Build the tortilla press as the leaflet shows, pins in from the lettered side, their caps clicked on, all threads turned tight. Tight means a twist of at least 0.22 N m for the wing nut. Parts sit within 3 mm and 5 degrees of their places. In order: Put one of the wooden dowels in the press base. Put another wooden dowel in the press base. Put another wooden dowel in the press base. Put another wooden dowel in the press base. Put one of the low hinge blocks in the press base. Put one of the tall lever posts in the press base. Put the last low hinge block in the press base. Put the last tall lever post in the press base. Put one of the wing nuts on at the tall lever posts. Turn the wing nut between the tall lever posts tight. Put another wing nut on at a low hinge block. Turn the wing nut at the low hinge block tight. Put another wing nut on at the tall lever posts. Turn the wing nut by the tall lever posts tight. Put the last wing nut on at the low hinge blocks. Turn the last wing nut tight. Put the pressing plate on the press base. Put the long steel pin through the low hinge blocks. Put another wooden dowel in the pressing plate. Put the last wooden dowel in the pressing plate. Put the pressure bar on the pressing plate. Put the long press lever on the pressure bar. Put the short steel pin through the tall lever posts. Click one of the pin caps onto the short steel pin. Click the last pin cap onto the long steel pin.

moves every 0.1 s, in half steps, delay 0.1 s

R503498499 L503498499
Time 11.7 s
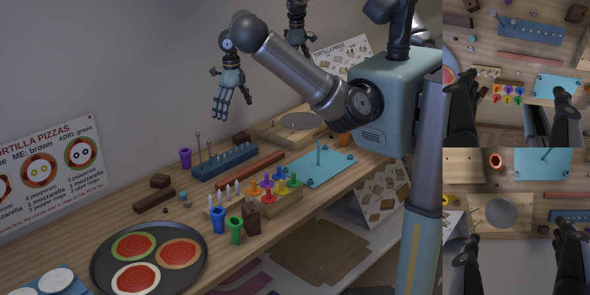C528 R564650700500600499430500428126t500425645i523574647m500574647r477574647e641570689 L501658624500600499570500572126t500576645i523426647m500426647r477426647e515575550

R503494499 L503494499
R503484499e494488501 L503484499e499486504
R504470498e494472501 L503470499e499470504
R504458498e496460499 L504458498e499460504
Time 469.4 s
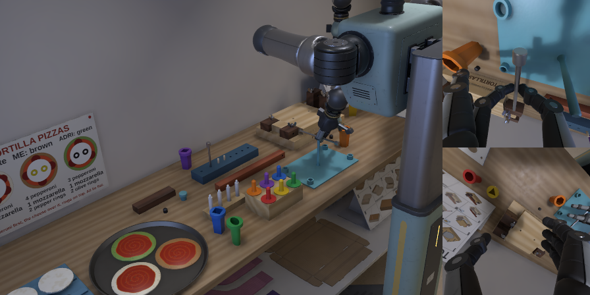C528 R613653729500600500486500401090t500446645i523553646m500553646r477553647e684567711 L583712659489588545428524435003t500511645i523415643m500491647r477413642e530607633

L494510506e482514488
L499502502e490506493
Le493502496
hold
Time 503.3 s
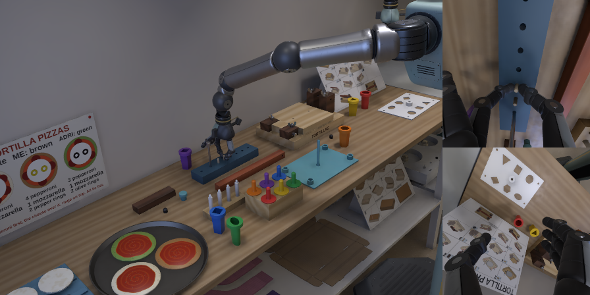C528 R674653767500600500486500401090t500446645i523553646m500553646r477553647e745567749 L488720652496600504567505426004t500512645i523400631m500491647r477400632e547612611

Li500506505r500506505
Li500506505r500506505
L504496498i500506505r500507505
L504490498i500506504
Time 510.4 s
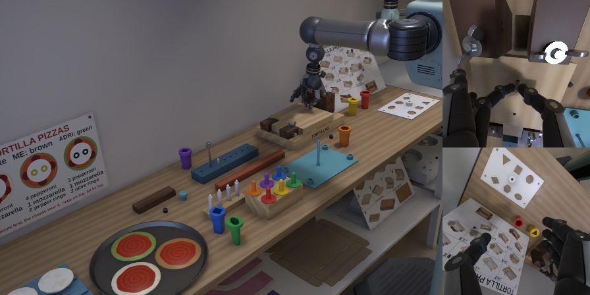C528 R674653768500600500486500401090t500446645i523553646m500553646r477553647e745567749 L583706731491599505565509424003t500512645i523411640m500491647r477421645e575606660

hold
L501502496
L499502497
hold
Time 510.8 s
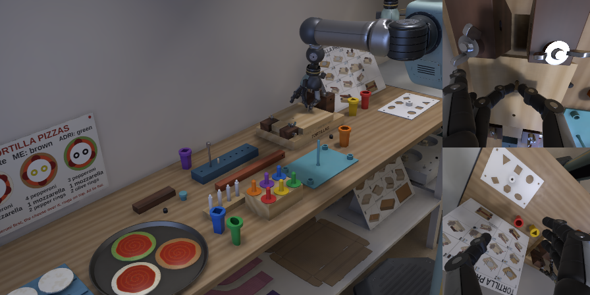C528 R674653768500600500486500401090t500446645i523553646m500553646r477553647e745567749 L583707730491599505565509424003t500512645i523411640m500491647r477421645e575607660

hold
L501498496
hold
hold
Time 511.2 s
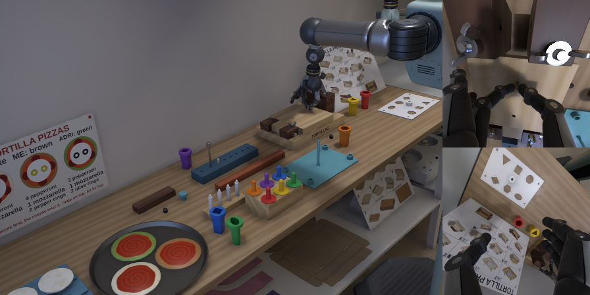C528 R674653768500600500486500401090t500446645i523553646m500553646r477553647e745567749 L583707730491599505565509424003t500512645i523411640m500491647r477421645e575607660

L499500497
hold
L501502496
hold
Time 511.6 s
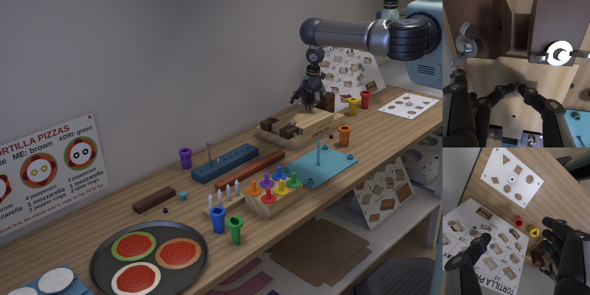C528 R674653768500600500486500401090t500446645i523553646m500553646r477553647e745567749 L583708731491599505565509424003t500512645i523411640m500491647r477421645e575607660

hold
hold
hold
L499502497
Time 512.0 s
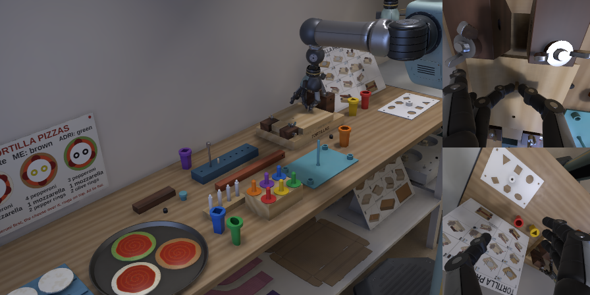C528 R674653768500600500486500401090t500446645i523553646m500553646r477553647e745567749 L583708730491599505565509424003t500512645i523411640m500491647r477421645e575607660

L499504497
L501502496
hold
hold
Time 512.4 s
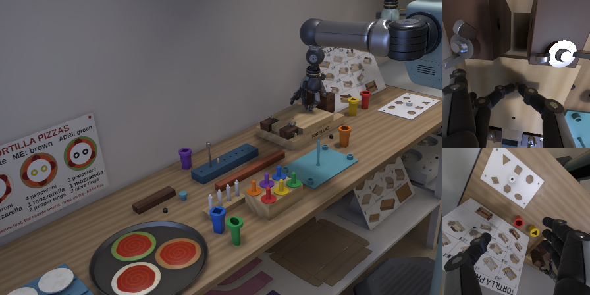C528 R674653768500600500486500401090t500446645i523553646m500553646r477553647e745567749 L583709730491599505565509424003t500512645i523411640m500491647r477421645e575608660

L501502496
hold
L499504497
hold
